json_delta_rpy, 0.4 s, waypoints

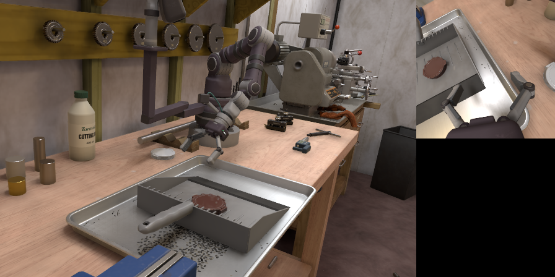R 121 -303 54, -21 -70 -68, -96 29 1, 91. Camera 554 -998 353, -48 83 -29, 85 52 8

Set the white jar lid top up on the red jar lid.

{"arm": {"position": {"x": -116.6, "y": 97.0, "z": 2.0}, "rotation": {"roll": -2.8, "pitch": 1.0, "yaw": -25.4}}}
